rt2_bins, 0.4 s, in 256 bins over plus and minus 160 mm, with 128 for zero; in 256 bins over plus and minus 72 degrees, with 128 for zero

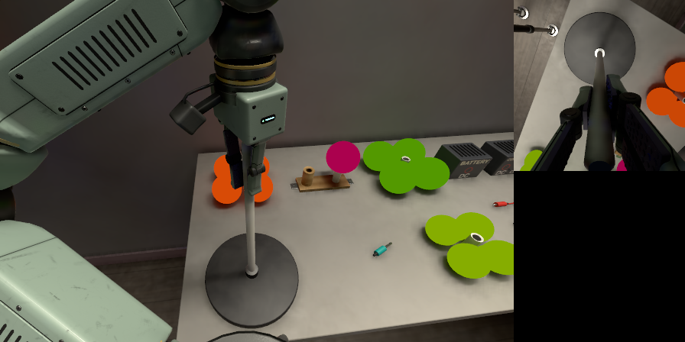R 491 -25 322, 0 0 -100, 89 46 0, 14. Base. Head -6 42. Camera 239 -9 566, 74 -8 -67, -11 -99 0

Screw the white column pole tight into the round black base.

0 128 128 128 128 128 128 195 128 128 128 128 128
